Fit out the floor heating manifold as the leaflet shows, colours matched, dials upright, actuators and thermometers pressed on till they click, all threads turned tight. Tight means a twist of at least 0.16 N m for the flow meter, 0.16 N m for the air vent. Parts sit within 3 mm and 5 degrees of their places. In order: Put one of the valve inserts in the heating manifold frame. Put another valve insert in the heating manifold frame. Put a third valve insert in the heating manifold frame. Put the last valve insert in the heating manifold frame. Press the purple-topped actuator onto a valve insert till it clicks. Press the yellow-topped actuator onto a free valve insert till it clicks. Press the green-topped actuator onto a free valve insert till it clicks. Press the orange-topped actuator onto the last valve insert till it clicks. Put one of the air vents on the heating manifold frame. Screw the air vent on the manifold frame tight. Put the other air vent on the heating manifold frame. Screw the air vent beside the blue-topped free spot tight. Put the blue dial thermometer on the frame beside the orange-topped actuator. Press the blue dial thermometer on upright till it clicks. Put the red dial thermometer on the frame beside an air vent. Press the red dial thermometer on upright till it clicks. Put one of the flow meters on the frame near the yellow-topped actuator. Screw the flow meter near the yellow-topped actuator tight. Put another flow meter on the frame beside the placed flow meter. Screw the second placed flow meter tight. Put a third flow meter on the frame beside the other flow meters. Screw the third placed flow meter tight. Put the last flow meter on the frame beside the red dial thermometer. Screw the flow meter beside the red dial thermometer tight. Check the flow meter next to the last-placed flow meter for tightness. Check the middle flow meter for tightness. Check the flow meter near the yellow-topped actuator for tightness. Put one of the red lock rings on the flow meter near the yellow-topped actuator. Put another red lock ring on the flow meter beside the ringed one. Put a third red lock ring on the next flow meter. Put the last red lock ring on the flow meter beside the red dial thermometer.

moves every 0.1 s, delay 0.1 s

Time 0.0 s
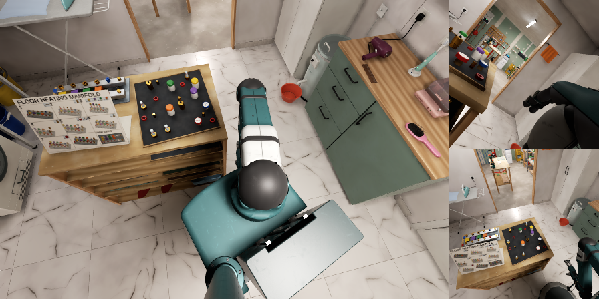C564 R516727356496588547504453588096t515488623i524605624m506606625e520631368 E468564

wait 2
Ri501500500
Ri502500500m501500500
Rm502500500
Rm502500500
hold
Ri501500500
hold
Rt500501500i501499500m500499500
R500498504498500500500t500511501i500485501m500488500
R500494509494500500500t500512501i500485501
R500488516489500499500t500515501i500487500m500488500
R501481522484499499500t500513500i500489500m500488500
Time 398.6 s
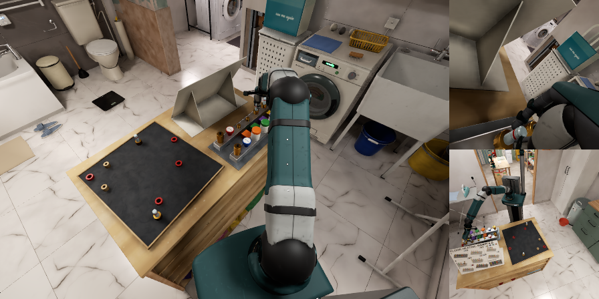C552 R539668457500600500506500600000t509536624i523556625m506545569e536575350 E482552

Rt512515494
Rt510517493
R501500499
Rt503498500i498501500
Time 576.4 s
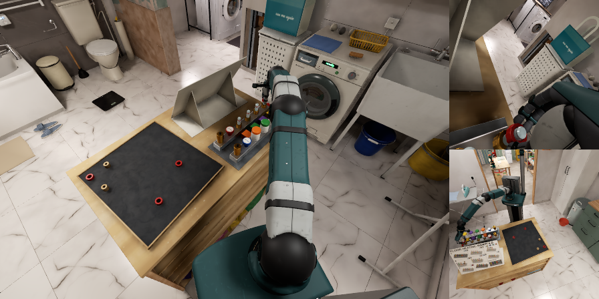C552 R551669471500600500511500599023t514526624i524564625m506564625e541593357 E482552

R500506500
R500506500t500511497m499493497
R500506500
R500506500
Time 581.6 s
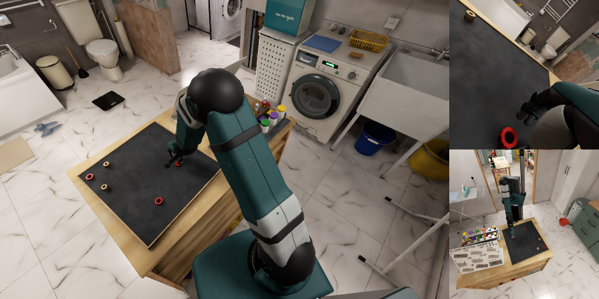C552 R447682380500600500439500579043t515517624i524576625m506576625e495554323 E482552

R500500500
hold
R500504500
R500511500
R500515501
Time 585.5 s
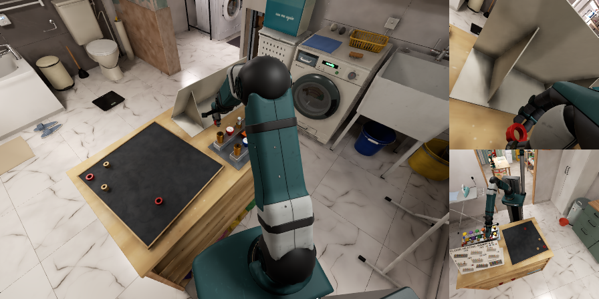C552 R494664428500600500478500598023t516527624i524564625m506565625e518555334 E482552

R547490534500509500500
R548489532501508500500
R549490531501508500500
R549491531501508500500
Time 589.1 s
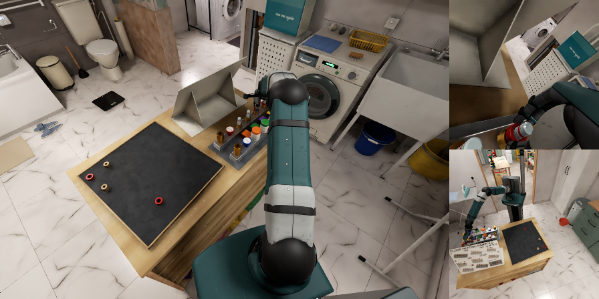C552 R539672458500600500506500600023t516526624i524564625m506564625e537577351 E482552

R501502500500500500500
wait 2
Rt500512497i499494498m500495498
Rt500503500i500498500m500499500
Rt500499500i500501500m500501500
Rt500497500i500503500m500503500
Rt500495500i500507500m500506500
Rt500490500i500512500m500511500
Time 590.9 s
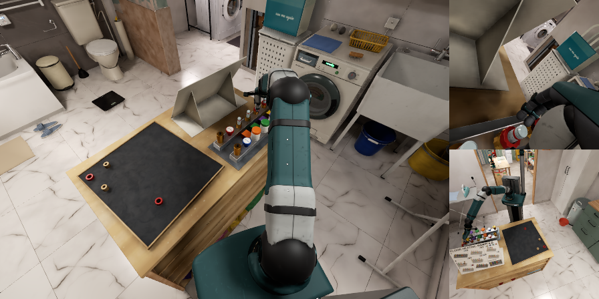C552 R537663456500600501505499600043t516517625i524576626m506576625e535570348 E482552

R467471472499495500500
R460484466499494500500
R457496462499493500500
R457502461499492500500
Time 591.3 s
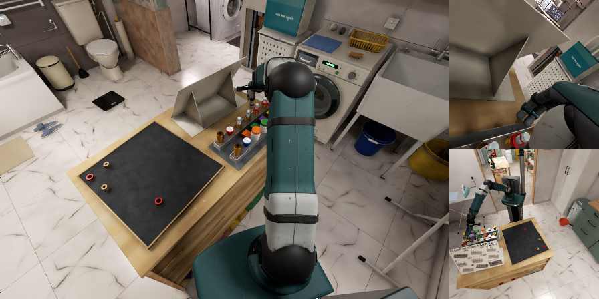C552 R525655445500600501498499600043t516517625i524576626m506576625e530557338 E482552

R457505461499492500500
R456507460499492500500
R456508459500492500500
R457507459500491500500
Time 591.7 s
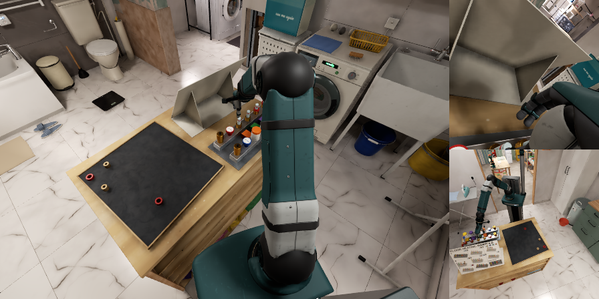C552 R508657428500600500487500599043t516517625i524576626m506576625e524550330 E482552

R458507459499491500500
R457507459499491500500
R457508458499490500500
R458507457499490500500
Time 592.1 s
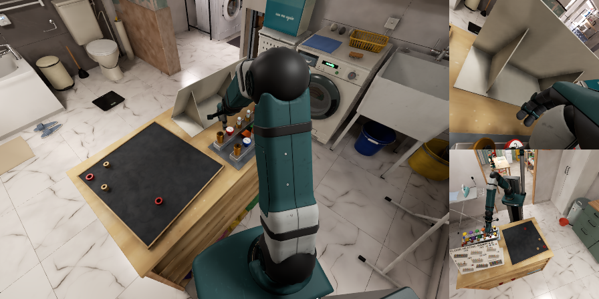C552 R492660411500600501474500596043t516517625i524576626m506576625e518545322 E482552

R459507456499490500500
R460508456500489501500
R460508455500489500500
R460508455499488500500
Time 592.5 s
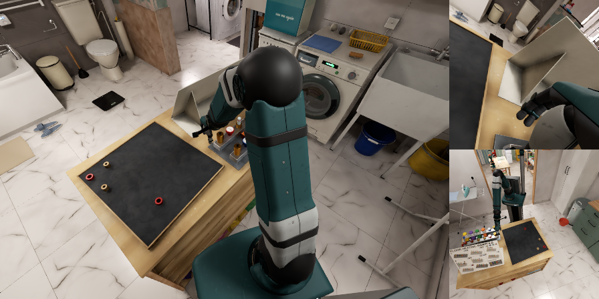C552 R475663391500600501458500591043t516517625i524576626m506576625e513542316 E482552

R460507455499488500500
R461507454500488501500
R462507453500488501500
R462507452499487500500
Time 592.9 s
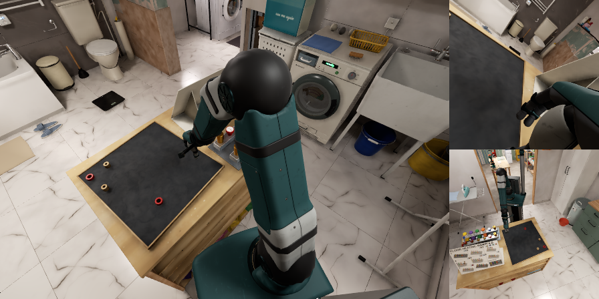C552 R460666372500600501443499582043t516517625i524576626m506576625e508541310 E482552

R462507452499486500500
R463508452500486500500
R464510452500486501500
R465513451499486501500
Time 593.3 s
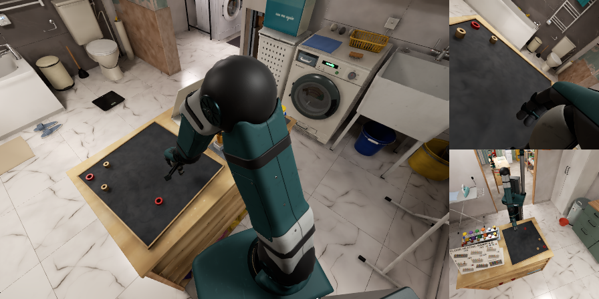C552 R448669356501600501429500571043t516517625i524576626m506576625e502541305 E482552

R466518452499487500500
R470522457499488500500
R478525468499491500500
R486524480500495501500
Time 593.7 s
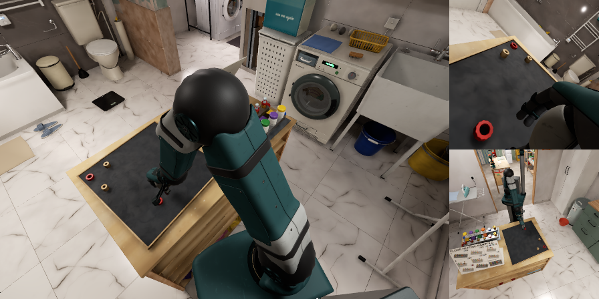C552 R437677338501600500418501557043t516517625i524576626m506576625e492545303 E482552

R493515491500498501500
R497506496
hold
R500500499
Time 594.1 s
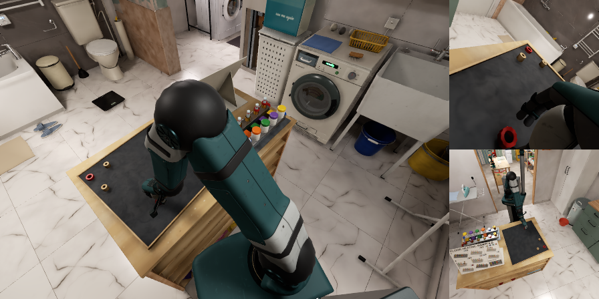C552 R434682334500600500416500554043t516517625i524576626m506576625e488548304 E482552

hold
hold
R500504500
R499510501
R499515501
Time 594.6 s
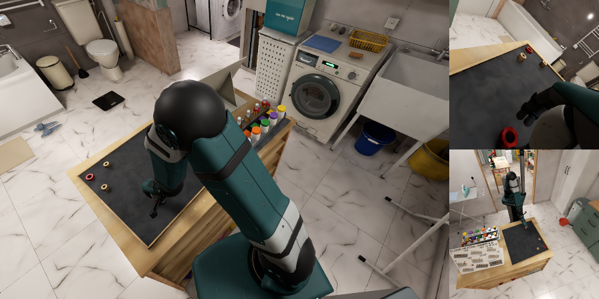C552 R434683334500600500416500554043t516517625i524576626m506576625e486549305 E482552

R499515501
R501510500
R501505500
hold
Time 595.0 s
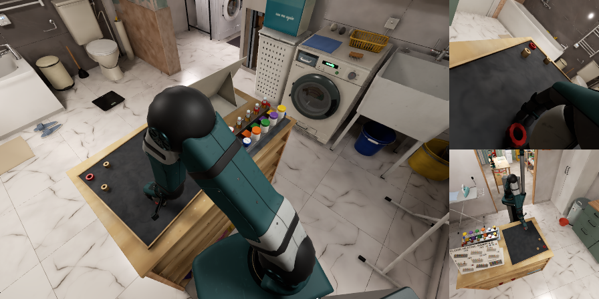C552 R434688335500600500416500554043t516517625i524576626m506576625e484552307 E482552

hold
Rt499505500i500494500m500495500
hold
Ri500494500m500495500
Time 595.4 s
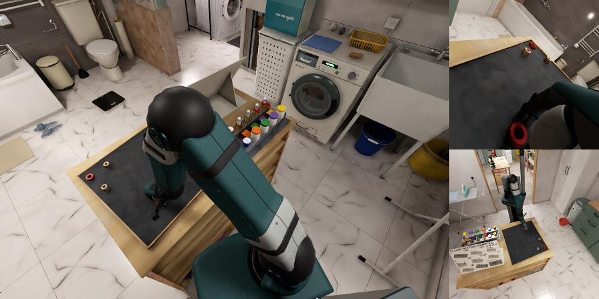C552 R434688335500600500416500555038t515519625i524572626m506572625e484552307 E482552

Rt500506500i500494500m500495500
Ri500494500m500495500
Rt500506500i500494500m500495500
Rt500507500i500493500m500495500
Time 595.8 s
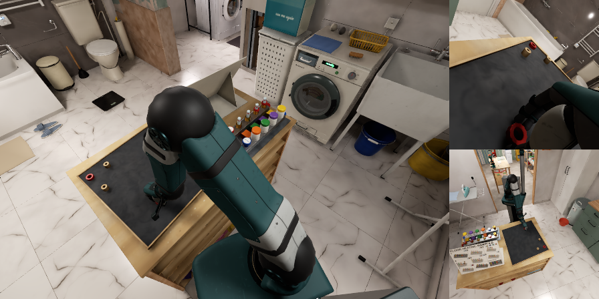C552 R434688335500600500416500555027t515523625i524565626m506566625e484552307 E482552

Ri500493500m500495500
Rt500503499i500498499m500494499
Rt500508498i499497499m500498499
R500501500t501515496i499495498m500497498
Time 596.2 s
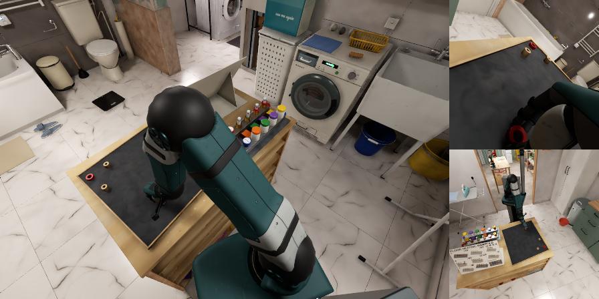C552 R434688335500600500416500555025t515522625i524562626m507563626e484552307 E482552

Rt502521494i499492497m500495497
R500498500t502520495i499491497m499493497
R501485502500501500500t502518496
R505472506500502500500m499492497
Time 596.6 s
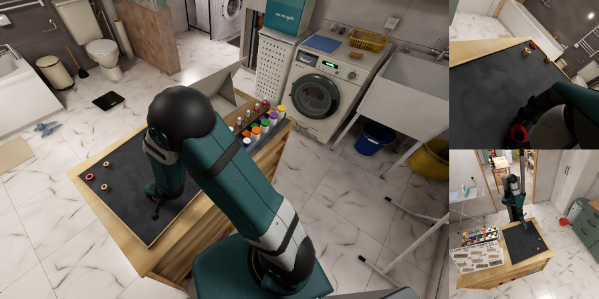C552 R434684335500600500417500555023t515526624i524562626m506565625e485550306 E482552

R516466517500506500500
R526468529500510500500
R533474539500513500500
R537481542500514499500
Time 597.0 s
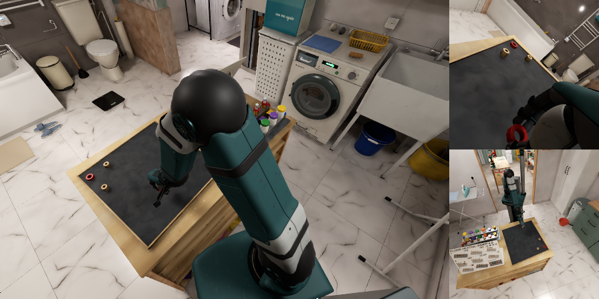C552 R444672347499600500425500567023t515526625i524562626m506564625e498542304 E482552

R539486544500514499500
R540488545500514499500
R541490546500514500500
R541491546501514500500
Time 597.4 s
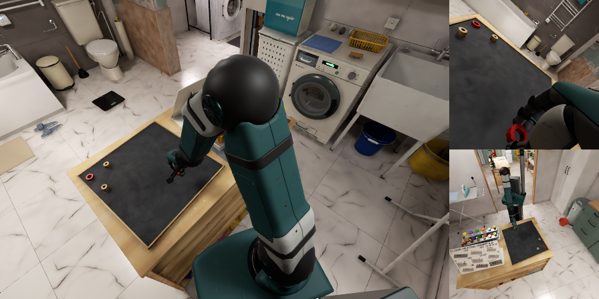C552 R457668362500600499438500579023t515526625i524562626m506564625e507540307 E482552

R541490547501514500500
R542490547500514499500
R543490546500513499500
R542491546501513499500
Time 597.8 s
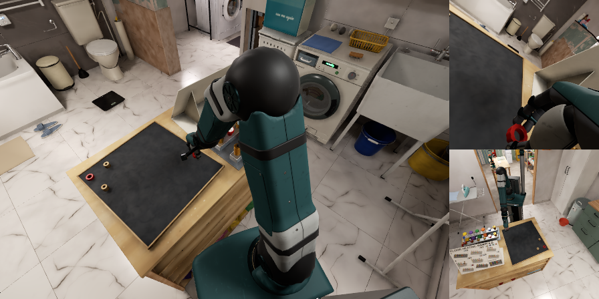C552 R473664381500600499454501589023t515526625i524562626m506564625e513540311 E482552

R542490546501512500500
R542490546500512500500
R542490545500511499500
R542491545501510499500
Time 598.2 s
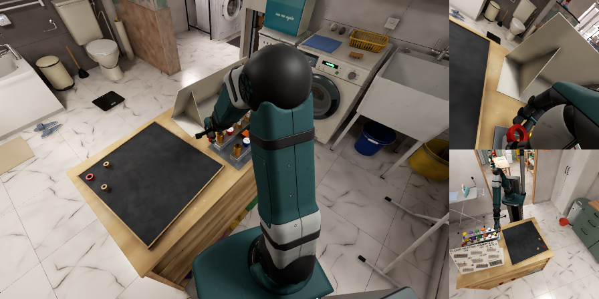C552 R490659401500600499472501596023t515526625i524562626m506564625e518542317 E482552

R541491545501510500500
R541490545501510500500
R542490545500509500500
R542491544500509500500
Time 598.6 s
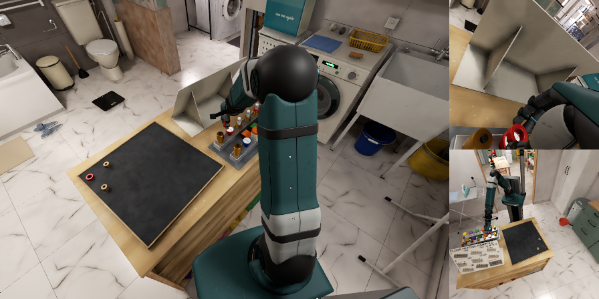C552 R504656417500600499484501599023t515526625i524562626m506564625e523546324 E482552

R541492544501508500500
R540494544501508500500
R540500543501507500500
R538507540501506500500
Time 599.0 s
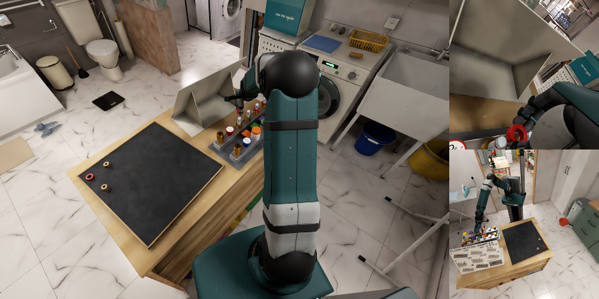C552 R519654436500600499495501600023t515526625i524562626m506564625e529553334 E482552

R528515530501504499500
R517519518501502500500
R508514507501501500500i498490497m500492497
hold
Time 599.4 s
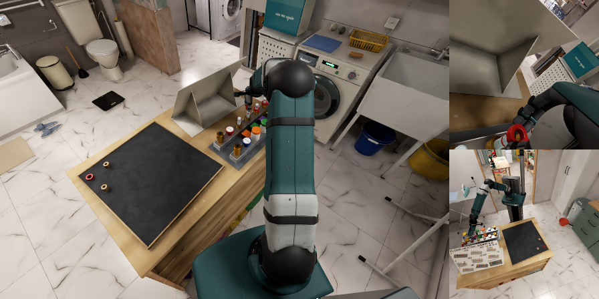C552 R527660444500600500499500600023t515526625i524562626m506564625e531560341 E482552

hold
R500500499500500500500
hold
R499501501
R498503501
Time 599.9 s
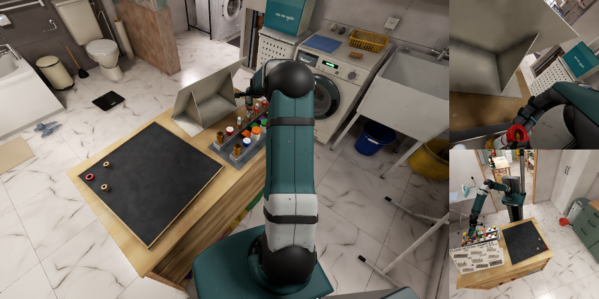C552 R527660445500600500499500600023t515525625i524562626m506564625e531561341 E482552

R499505501
R499506500
R500506500
R500506500
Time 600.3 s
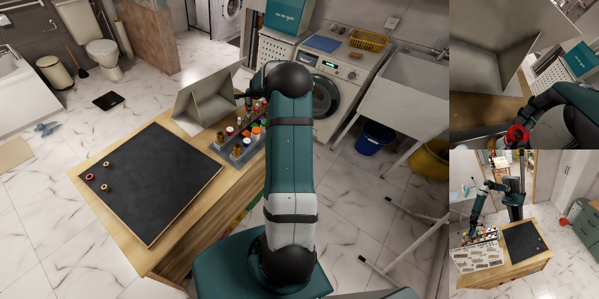C552 R527662445500600500499500600023t515525625i524562626m506564625e531562342 E482552

R500505500
R500505500
R500506500
R500507500
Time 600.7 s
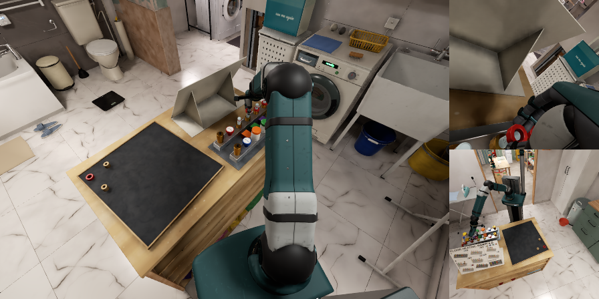C552 R527665445500600500499500600023t515525625i524562626m506564625e531563343 E482552

R500506500
R500506500
R500506500
R500506500
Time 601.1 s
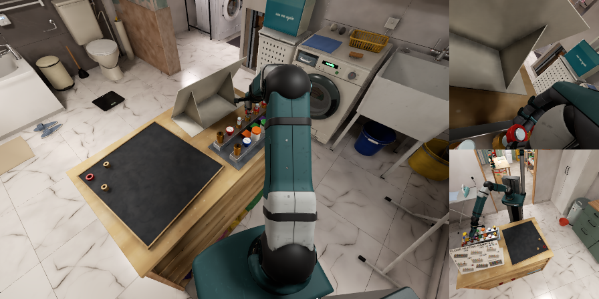C552 R527668445500600500499500600023t515525625i524562626m506564625e531564344 E482552

R500506500
R500506500
R500506500
R500506500
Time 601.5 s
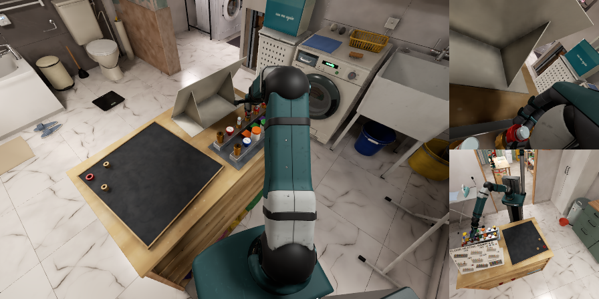C552 R527670445500600500499500600023t515525625i524562626m506564625e531565345 E482552

R500506499
R500505500
R500505500
R500504500
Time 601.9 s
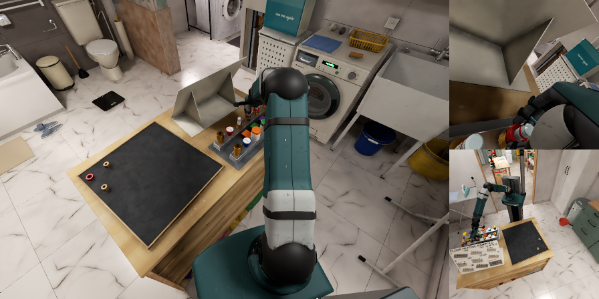C552 R527672445500600500499500600023t515525625i524562626m506564625e531567345 E482552

hold
R500501500
hold
Rt503517496
Rt501508499i499495499m500496499
Rt500499500i500501500m500501500
Rt500498500i500503500m500503500
Rt500496500i500505500m500505500
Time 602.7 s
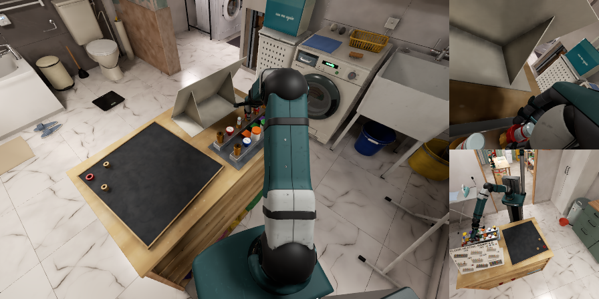C552 R527673445500600500499500600027t515523625i524564626m506566625e531567346 E482552

Rt500491500i500514500m500511500
Rt500493499i500512499
Rt500496499i500508499m500506500
Rt500500499
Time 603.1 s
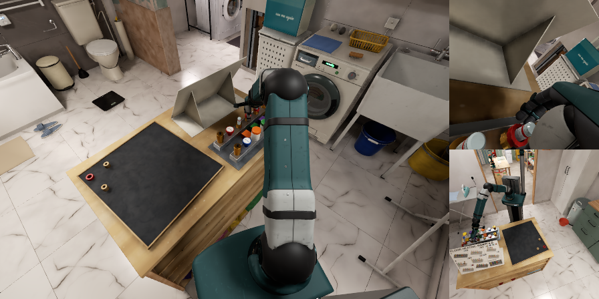C552 R527673445500600500499500600044t515516624i524576625m506576625e531567346 E482552

Ri499500500
hold
R500490500
R500476500
R492468495500499500500t500501501
